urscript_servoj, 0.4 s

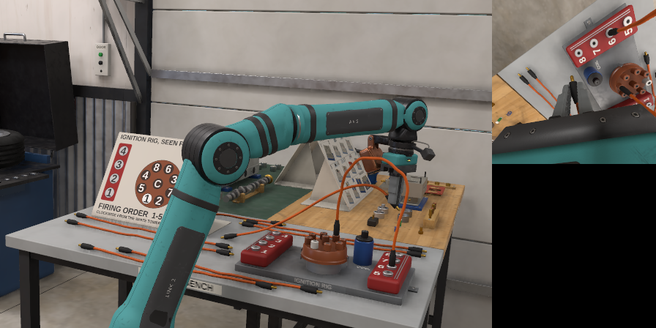R joints 33 16 70 -1 97 -109, 684 -406 193, -6 3 -100, -97 25 7, 14. Base. Camera -794 -722 539, 87 45 -18, 46 -88 5
servoj([0.5756, 0.2851, 1.2179, -0.0098, 1.7000, -1.8944])
rq_move(223)
set_base([0.000, 0.000, 0.0000])

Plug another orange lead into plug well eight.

servoj([0.8192, 0.3231, 1.2687, 0.5799, 1.7840, -1.8784])
rq_move(254)
set_base([0.000, 0.000, 0.0001])
